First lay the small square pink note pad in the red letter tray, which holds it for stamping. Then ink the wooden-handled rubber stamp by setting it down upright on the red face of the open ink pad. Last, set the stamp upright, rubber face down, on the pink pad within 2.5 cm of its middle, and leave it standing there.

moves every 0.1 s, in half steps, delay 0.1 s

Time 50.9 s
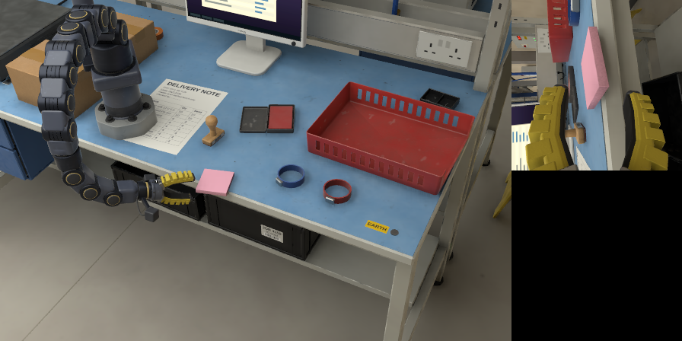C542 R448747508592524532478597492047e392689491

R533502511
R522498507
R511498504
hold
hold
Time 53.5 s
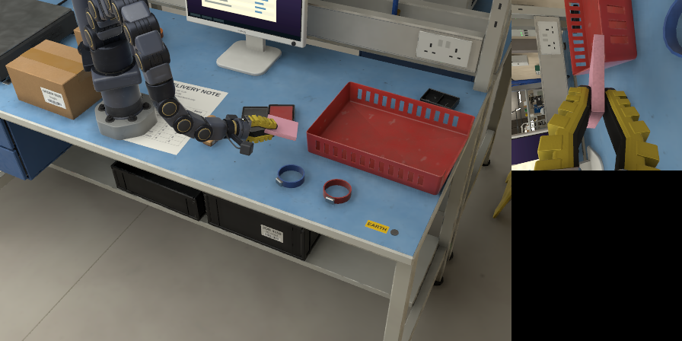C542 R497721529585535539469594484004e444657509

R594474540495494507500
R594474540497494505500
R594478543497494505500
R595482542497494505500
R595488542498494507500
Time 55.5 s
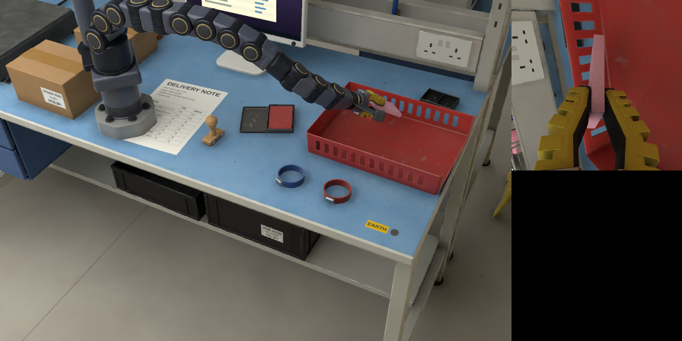C542 R565730560570553549456585470004e491675542

R498538501
R498528501
R500520500
R502514499499500498514
R500508500
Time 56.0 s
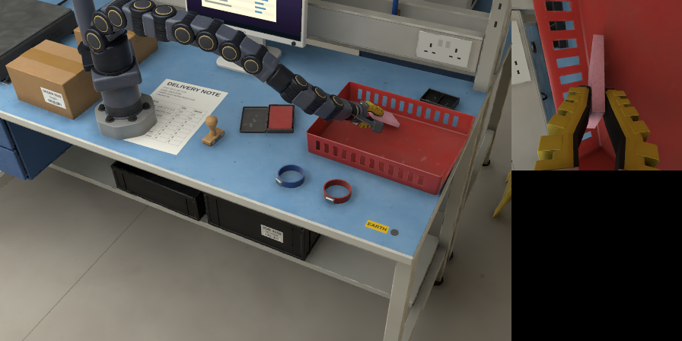C542 R564738560570553549456585470004e491682542

R500502500
hold
R500500500500500500514
hold
R500498500
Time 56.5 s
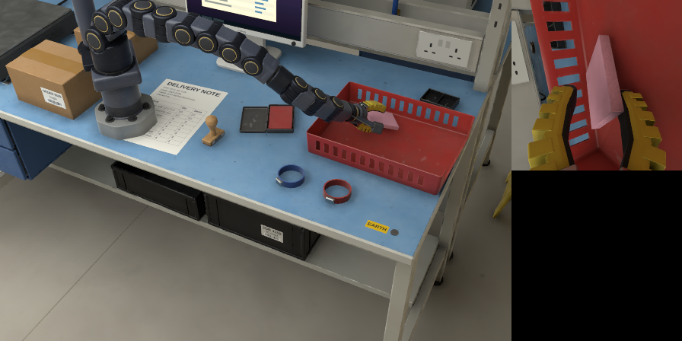C542 R564739560570553548457585470037e491683542

hold
R500498500500500500515
R500498500
R500494500500500500514
R500490500
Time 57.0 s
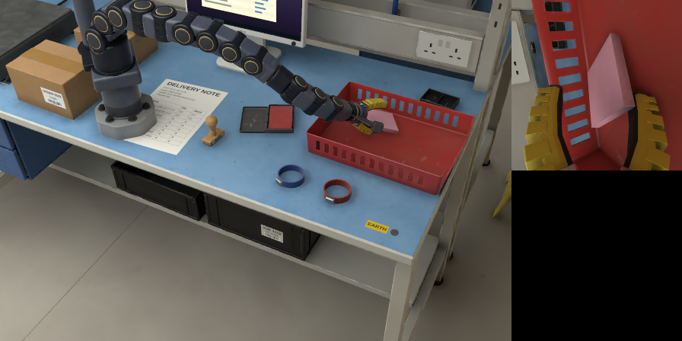C542 R565738560570553548457585470054e491683542

R499490498500500500509
R493490495
R488492492
R491494492
hold
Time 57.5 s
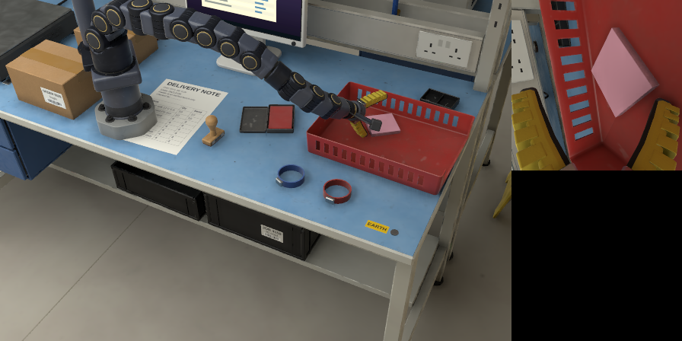C542 R563736559570553548457585470076e490680541

hold
hold
R496470501498502501500
R493440501495504504500
R487422501489510509500
R476420506482518516480
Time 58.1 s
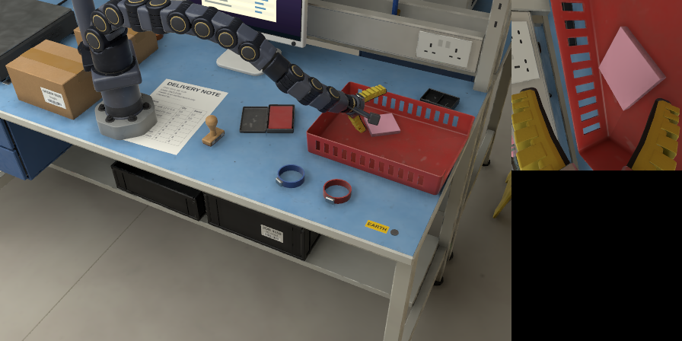C542 R562731559570554547456584469076e490672542

R457428506478522517500
R439444506478522517500
R423466504476522518500
R416482507476522518500
R412494509475522520500
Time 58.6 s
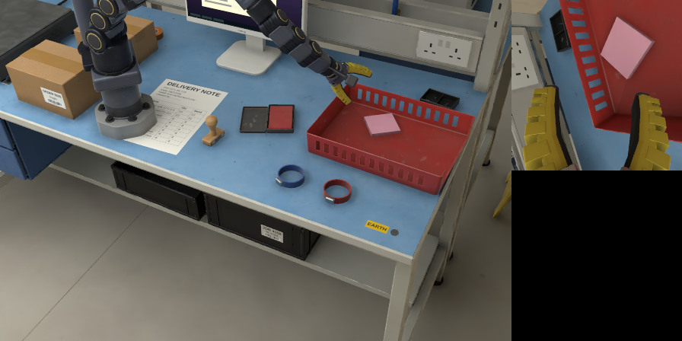C542 R551713559569569524440572465058e483642557

R410502510476522521500
R410508507477524520500
R410512507476522518500
R410514504475522520500
R410516504475524520500
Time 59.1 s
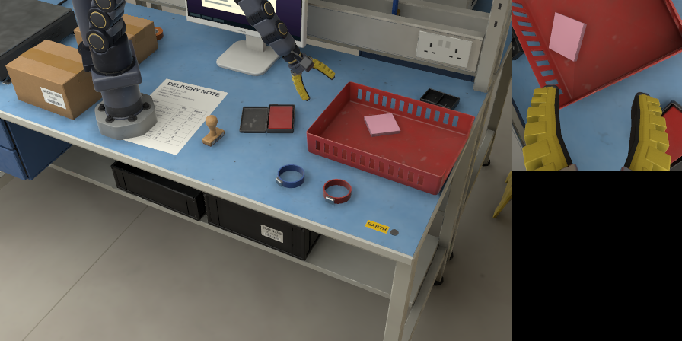C542 R525713561557582491421552467058e473633581

R412514506476524518500
R412516506476524518500
R412518506476524518500
R413518504477524520500
R415518506477522520500
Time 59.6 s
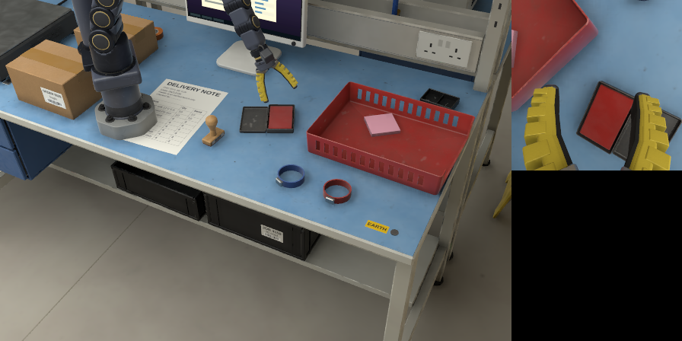C542 R503716561541584464409534475058e465635602

R412520506475524520500
R412520506476524518500
R412520506476524518500
R412518506476524518500
R415520506476524518500
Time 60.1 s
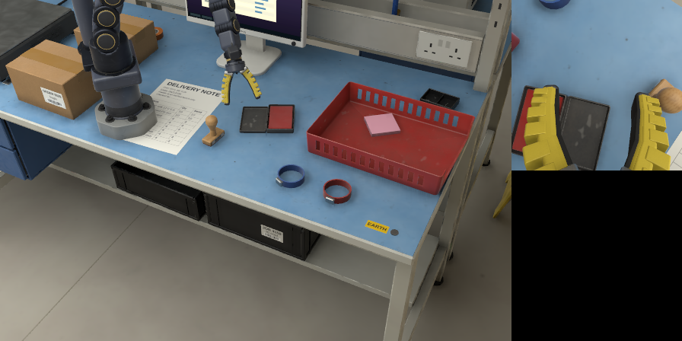C542 R478721562515577438401513493058e460641615

R420518503479522518500
R430516503482518516500
R457510503489512509500
R486504502495504504500
hold
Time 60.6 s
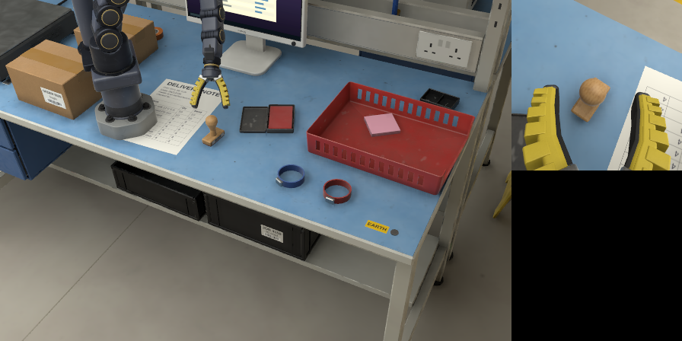C542 R459726563494566425400500509058e459650623

hold
R502526485
R503548473
R503550476
R502540485
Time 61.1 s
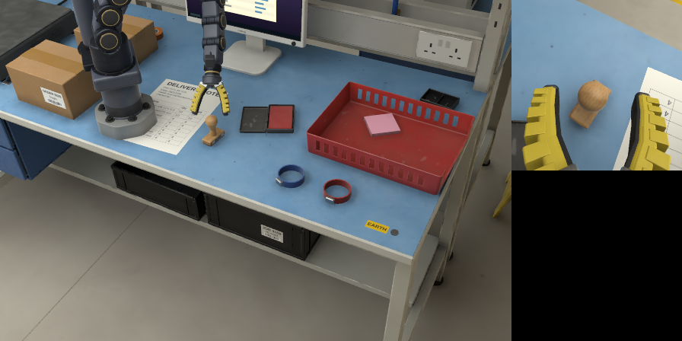C542 R460731560493566425400500509058e462656622

R501522492
hold
R500500500
hold
R500500500500500500463
hold
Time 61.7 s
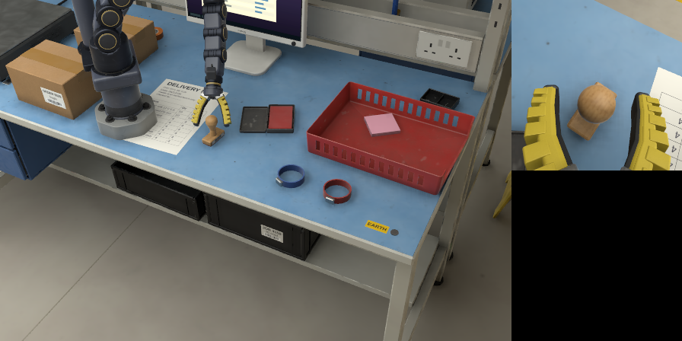C542 R460736558493566425400500509058e463663622

hold
hold
hold
hold
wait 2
R501496502
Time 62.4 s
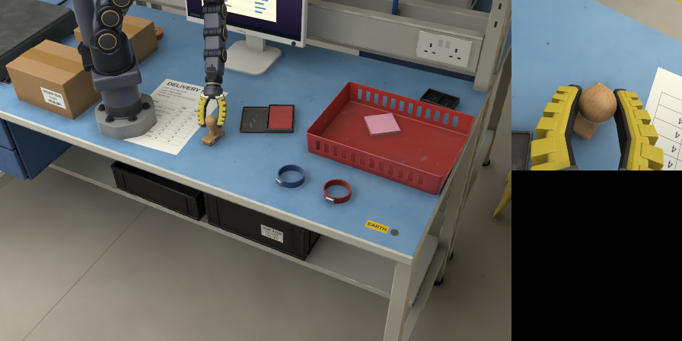C542 R460736558493566425400500509028e463662622

R504482502500500500494
R510464505
R529454515500490500500
R551454527500480500500
R570464537500474500500
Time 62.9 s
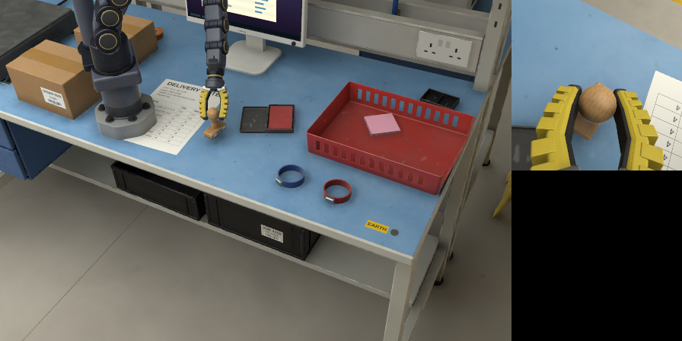C542 R463730560495566425400500506028e462655621

R581478543500470500500
R588488548500468500500
R586490547499466498500
R588494548502466499500
R583500546502468499500
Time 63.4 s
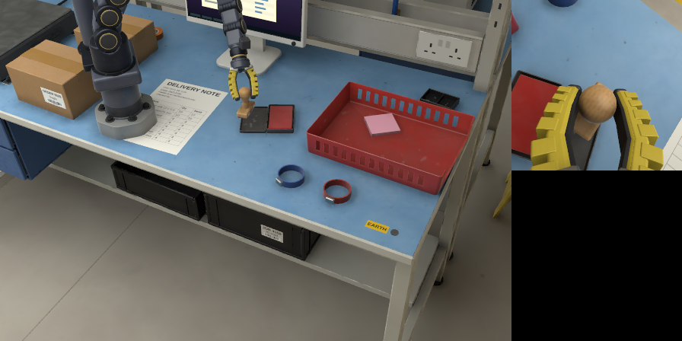C542 R484723572516566426402500479028e462647624

R574506542502472499500
R556512531500478500500
R531510518500486500500
R511504506
hold
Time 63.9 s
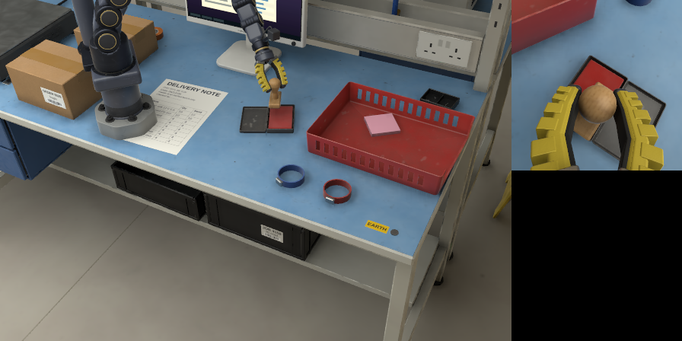C542 R501725581532566432410500457028e466649626

hold
hold
hold
R505516488
R513532475
R513534475
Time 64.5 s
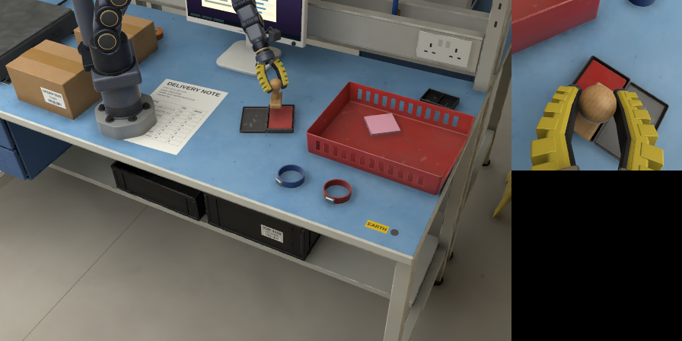C542 R502726580532566432410500457028e466650625

R510526481
R508522488
R505518493
R502510499
hold
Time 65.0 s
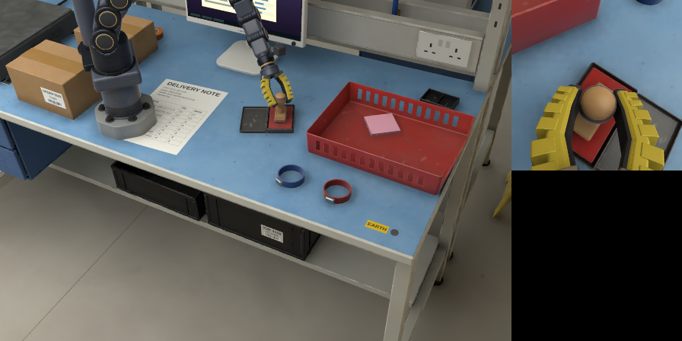C542 R505733575532565432410500457028e470657621

hold
R500506500501500502527
hold
R500504500500500500500
hold
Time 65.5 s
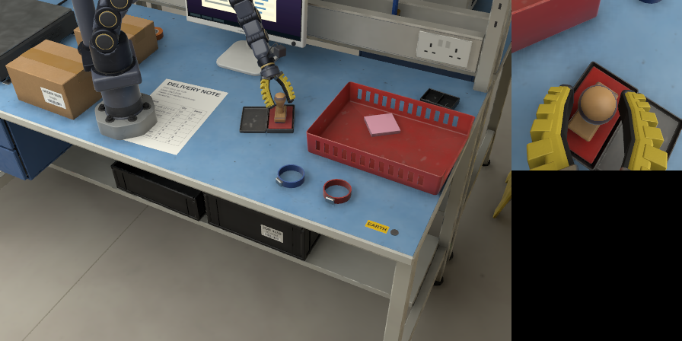C542 R505734575532566432410500457052e470657621

R500498500
R500496500
hold
hold
hold
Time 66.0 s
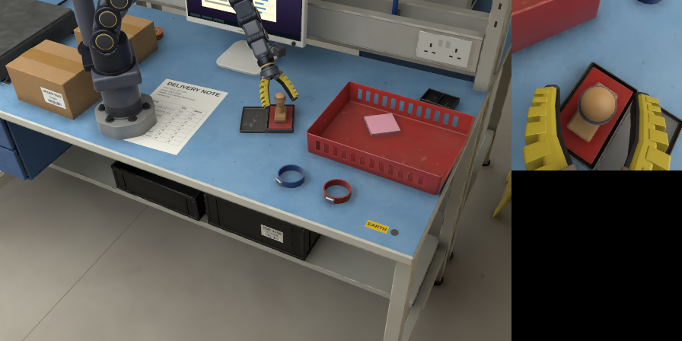C542 R505733575532566432410500457057e470657621

R500500500500500500464
hold
hold
hold
hold
hold
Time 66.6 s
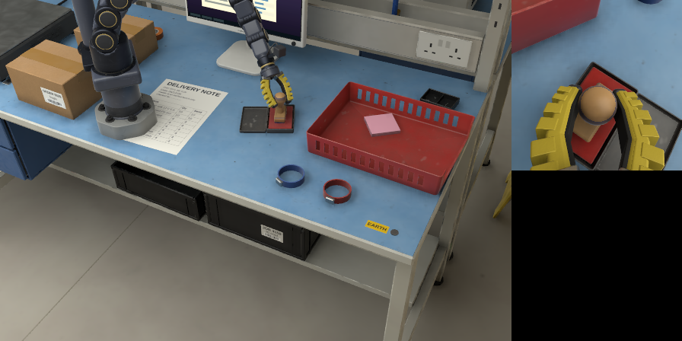C542 R505733575532566432410500457027e470657621

R503488500500500500493
R503468500500500500504
R510444499500494500500
R521424497500482500500
R543422494500472500500
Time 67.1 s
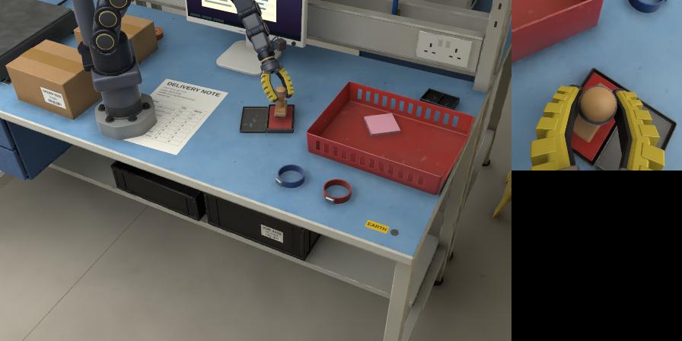C542 R506727575533566433410500456027e469651621

R567436489500468500500
R589454486500468500500
R597474484500466500500
R603488484500464497500
R605498483500466497500
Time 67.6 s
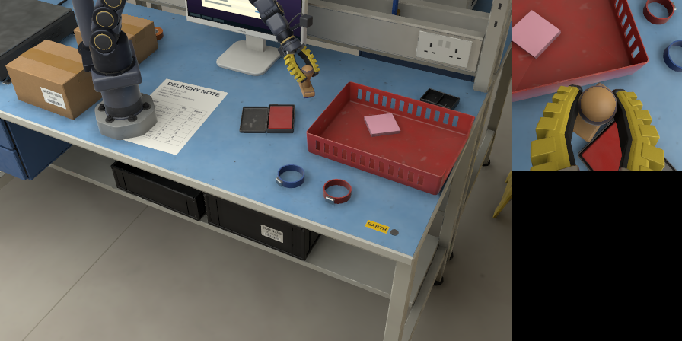C542 R525711573551566445426500432027e472640610

R606506487502466499500
R606510487500464500500
R602524485500464500500
R596536485502464499500
R579550487502468499500
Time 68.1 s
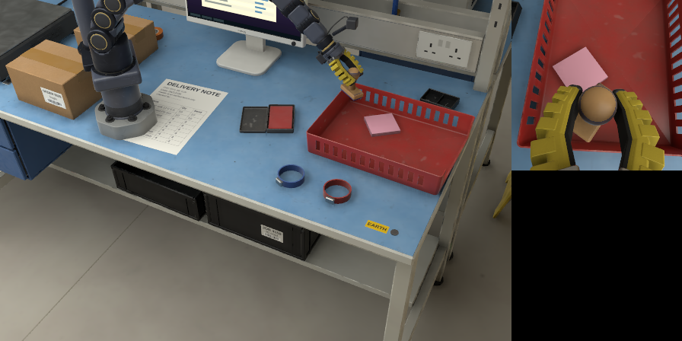C542 R553713569565566463451499413027e486646591

R555558489500472497500
R530548495500480497500
R513524499
hold
hold
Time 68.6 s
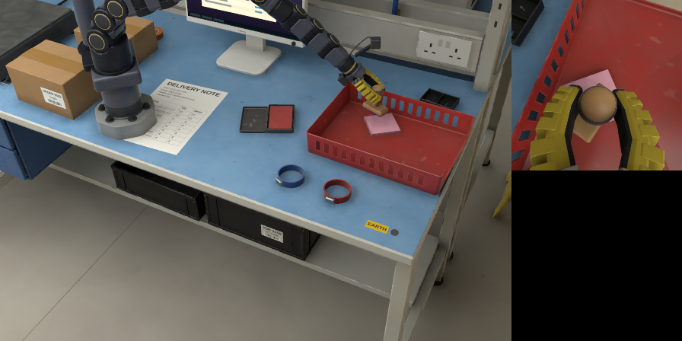C542 R566724567572565478470500404027e493660578

hold
hold
hold
R500502503
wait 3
R510516494
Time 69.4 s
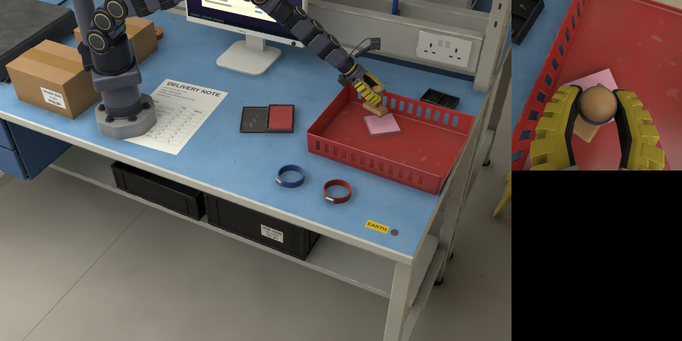C542 R566725567572566478471500404027e493660578

R522532489
R522532489
R518526490
R510522494
R507514496
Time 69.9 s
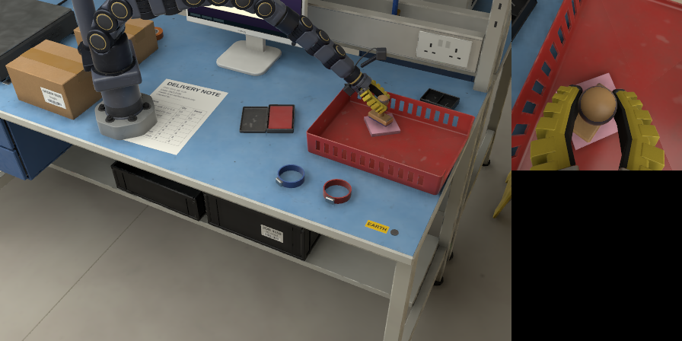C542 R569731565572566478471500404027e497668576

R504508499
hold
hold
R499504498498500501532
hold
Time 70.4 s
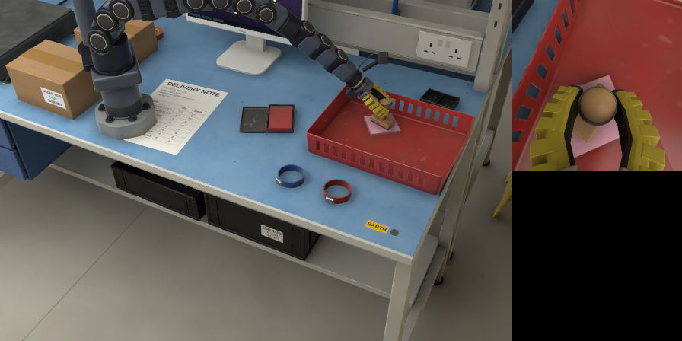C542 R571733565572565478471500404027e497670576

hold
hold
R497496503501500502518
R483474507503500500500
R467446513
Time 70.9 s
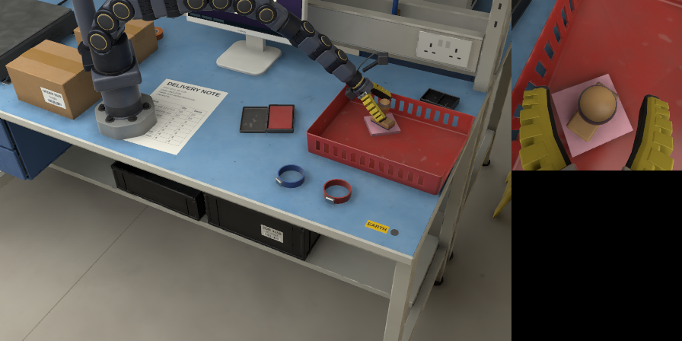C542 R570733565572566478471500404076e497670576

R461418510
R461408510
R462412512
R465428515
R475458508
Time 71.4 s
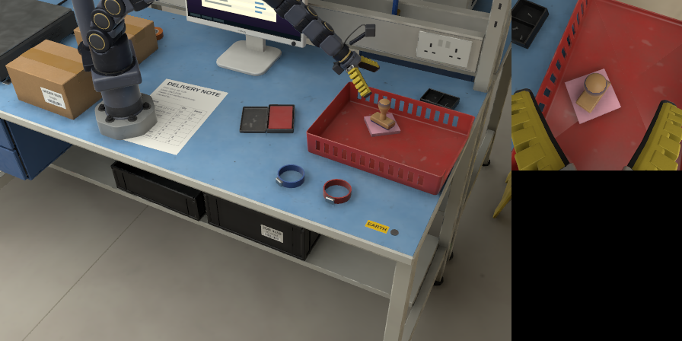C542 R561714568572566478471500404080e489649581

hold
hold
hold
hold
hold
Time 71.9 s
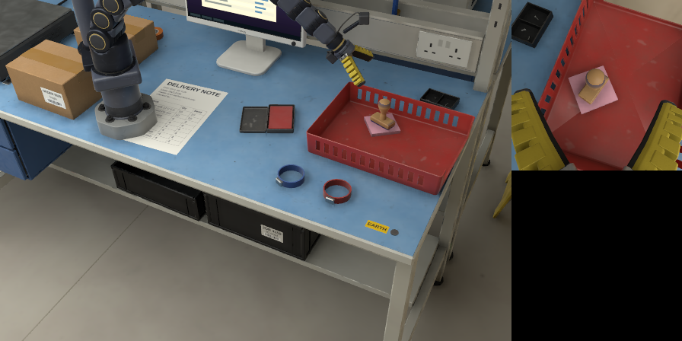C542 R558709569572566478470500404080e486643584

hold
hold
hold
hold
hold
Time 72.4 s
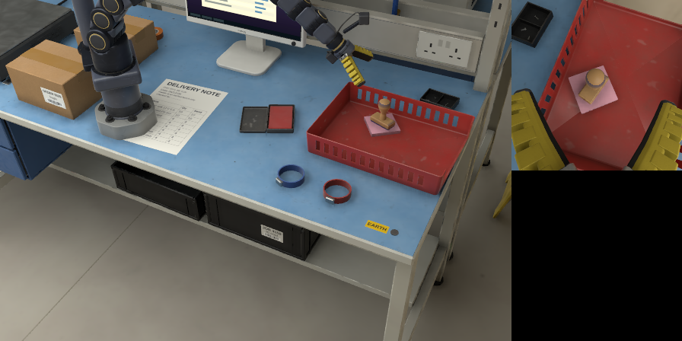C542 R558709569572566478471500404080e486643584

hold
hold
hold
hold
hold
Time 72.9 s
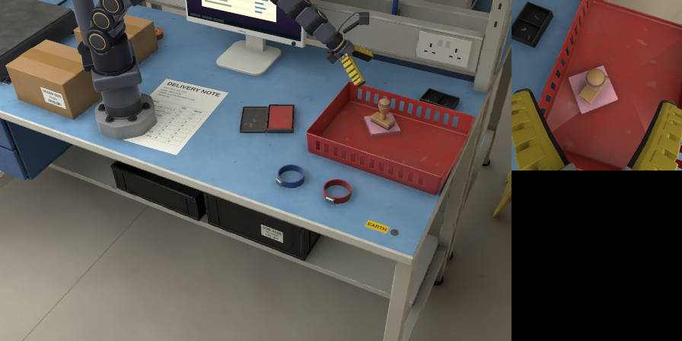C542 R558709569572566478471500404080e486643584

done
